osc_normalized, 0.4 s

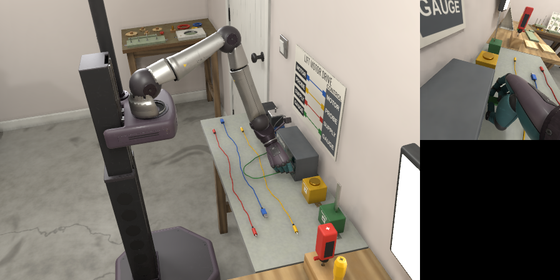R 576 -134 35, 44 -3 -90, -7 -100 0, 4, tips 12 33 106, 18 60 109, 6 45 63, -11 43 55, -22 42 51. Base. Camera 83 -1287 1044, 12 82 -56, 98 -19 -7

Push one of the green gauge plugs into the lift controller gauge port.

[-0.049, -0.004, -0.001, -0.002, 0.007, -0.011, 1.00, -0.033, -0.095, 0.059, -0.023, 0.098, 0.081, 0.000, 0.000, 0.000, 0.000, 0.000, 0.000, 0.000, 0.000, 0.000, 0.000, 0.000, 0.000]
